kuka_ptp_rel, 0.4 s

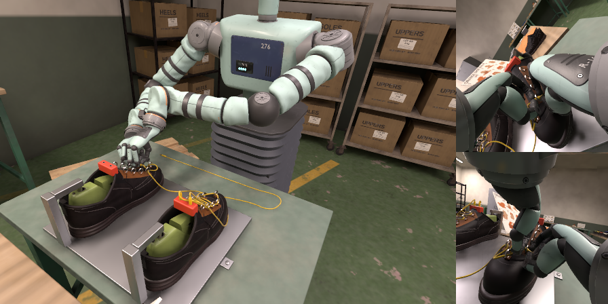R joints 20 43 -31 104 25 -17 65, 530 -143 76, 37 67 -64, 88 -3 47, 0, tips 14 30 90, 16 44 91, 5 36 57. L joints 74 -3 -67 66 49 -111 121, 525 -128 83, 15 10 -98, -98 -12 -17, 0, tips 14 -31 91, 16 -44 92, 6 -38 53. Torso joints 243. Base. Camera 927 361 491, -76 -41 -50, -50 86 6

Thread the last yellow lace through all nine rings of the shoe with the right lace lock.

R: PTP_REL {A1 0.14, A2 0.27, A3 -0.04, A4 -0.12, A5 0.15, A6 0.24, A7 0.00}
R: SET_thumb({thumb_x 0.1, thumb_y 1.2, thumb_z 0.1})
R: SET_index({index_x -0.1, index_y -1.1, index_z -0.6})
R: SET_middle({middle_x 0.0, middle_y 1.3, middle_z -0.8})
L: PTP_REL {A1 1.58, A2 0.36, A3 -1.79, A4 -0.18, A5 2.05, A6 0.50, A7 1.21}
L: SET_thumb({thumb_x -2.0, thumb_y 14.1, thumb_z 7.0})
L: SET_index({index_x -2.2, index_y -13.8, index_z 7.9})
SET_torso({t1 -0.9})
